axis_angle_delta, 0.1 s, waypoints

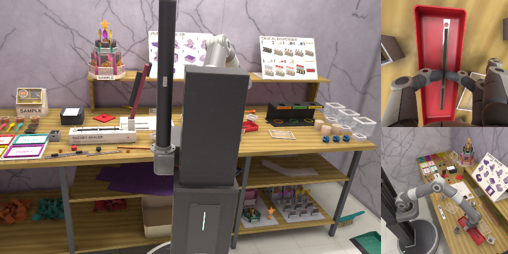R 641 -237 32, 1 16 -99, 92 39 7, 4, tips 0 -16 158, 30 106 171, 0 11 160, -30 99 175. Base. Camera -1008 149 739, 91 -8 -40, -6 -100 7

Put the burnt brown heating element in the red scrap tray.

position: 0.0 0.1 0.0; rotation: -1.00 0.06 -0.05 0.5; gripper: 0.9; thumb: 0.0 -0.3 0.0; index: 0.0 0.1 0.0; middle: 0.0 0.3 0.0; ring: 0.0 0.0 0.0
base: 0.0 0.0 0.0
